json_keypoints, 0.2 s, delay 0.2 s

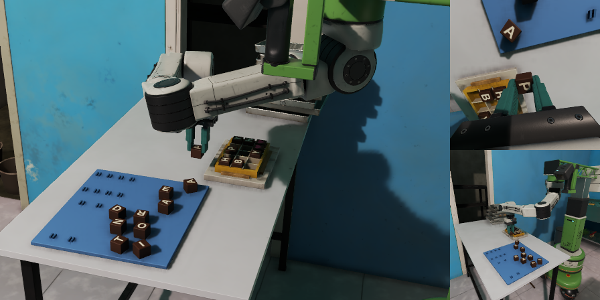R 685 -145 95, 0 0 -100, 100 -3 0, 29. Base. Camera 289 1256 811, 20 -87 -45, -97 -24 4
{"arm": {"points": [685.1, -145.0, 215.2, 660.4, -143.9, 95.3, 709.6, -145.5, 95.2]}, "base": [0.0, 0.0, 0.000]}

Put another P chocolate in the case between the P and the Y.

{"arm": {"points": [631.0, -251.3, 213.7, 607.6, -251.7, 93.7, 654.8, -252.2, 93.8]}}
